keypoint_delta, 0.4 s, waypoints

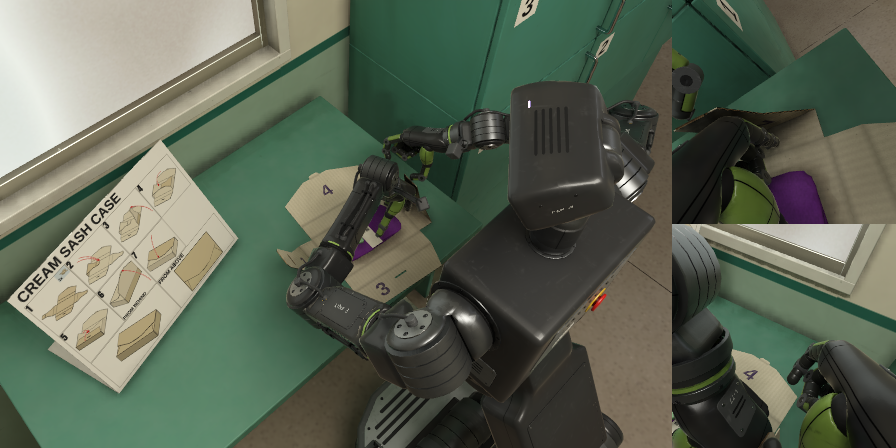R 139 1093 883, -41 90 -17, -75 -23 62, 37, tips 14 11 113, 15 82 114, 6 44 75, -10 40 66, -22 39 59. L 132 1203 820, -14 97 -18, -62 -23 -75, 72, tips 15 12 123, 15 -105 124, 6 -44 74, -10 -40 66, -21 -39 60. Base. Camera 2028, 0 83 56, 100 0 0

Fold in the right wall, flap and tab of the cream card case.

R492504494504502497497500502t501500500i500500500m500500500r500500500l500500500 L500502500502499502496499495t500500500i500496498m500500500r500500500l500500500 B500500500
